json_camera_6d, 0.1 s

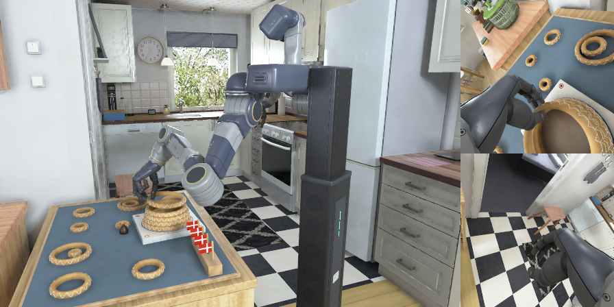R 149 -151 1798, 0 97 23, -87 -11 48, 23, tips 15 28 124, 24 66 125, 6 65 125, -10 40 66, -22 39 60. L -293 154 1211, 11 97 23, 99 -13 4, 8, tips 15 -34 124, 24 -56 125, 6 -57 125, -10 -43 56, -22 -42 51. Base. Camera 547, -1 -97 -22
{"right": {"position": [0.149, -0.151, 1.798], "rotation": [-0.488, 0.199, -0.850, -0.873, -0.110, 0.476], "gripper": 0.023, "thumb": [0.015, 0.028, 0.124], "index": [0.024, 0.066, 0.125], "middle": [0.006, 0.065, 0.125], "ring": [-0.010, 0.040, 0.066], "little": [-0.022, 0.039, 0.060]}, "left": {"position": [-0.293, 0.154, 1.211], "rotation": [-0.071, -0.224, 0.972, 0.991, -0.127, 0.043], "gripper": 0.008, "thumb": [0.015, -0.034, 0.124], "index": [0.024, -0.056, 0.125], "middle": [0.006, -0.057, 0.125], "ring": [-0.010, -0.043, 0.056], "little": [-0.022, -0.042, 0.051]}, "base": [0.000, 0.000, 0.000]}

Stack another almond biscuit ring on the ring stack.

{"right": {"position": [0.149, -0.151, 1.798], "rotation": [-0.488, 0.199, -0.850, -0.873, -0.110, 0.476], "gripper": 0.023, "thumb": [0.015, 0.028, 0.124], "index": [0.024, 0.066, 0.125], "middle": [0.006, 0.066, 0.125], "ring": [-0.010, 0.040, 0.065], "little": [-0.021, 0.039, 0.060]}, "left": {"position": [-0.293, 0.164, 1.213], "rotation": [-0.071, -0.222, 0.973, 0.985, -0.170, 0.033], "gripper": 0.000, "thumb": [0.019, -0.057, 0.115], "index": [0.022, -0.045, 0.121], "middle": [0.005, -0.048, 0.120], "ring": [-0.010, -0.042, 0.056], "little": [-0.021, -0.041, 0.051]}, "base": [0.000, 0.000, 0.000]}
